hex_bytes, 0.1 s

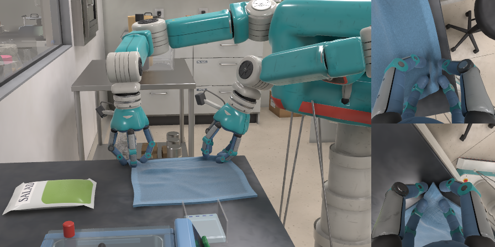R -124 382 974, 5 100 -3, 98 -4 17, 29, tips 0 -20 123, 22 0 123, 0 22 123, -22 0 123. L 65 377 992, -42 91 6, -54 -30 79, 25, tips 0 19 123, 23 0 123, 0 -19 122, -20 0 122. Camera 396, 0 29 96, 100 1 0

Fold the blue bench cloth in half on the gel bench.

800800800800800800D5C8008148007EE8008008007F07FF8008008007FA7E57FF800800800DBC8007E88007EE8008008008167FF8168007FF
